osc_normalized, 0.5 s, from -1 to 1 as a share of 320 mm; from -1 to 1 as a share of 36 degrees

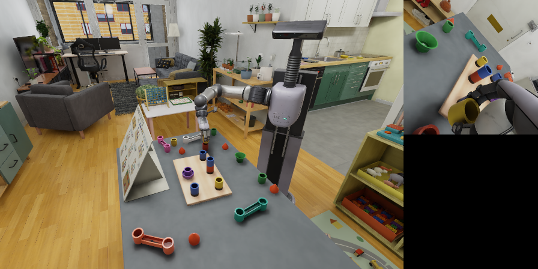R 393 -334 104, -1 0 -100, 77 64 0, 27, tips 13 19 104, 20 59 105, 5 57 105, -8 34 49. Base. Camera 1173 123 636, -74 -46 -49, -52 85 0

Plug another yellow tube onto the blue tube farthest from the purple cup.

[0.169, 0.054, 0.006, 0.000, 0.000, 0.000, 0.71, 0.003, 0.020, -0.012, -0.002, -0.012, -0.006, 0.001, -0.013, -0.005, 0.000, 0.001, -0.003, 0.000, 0.000, 0.000]
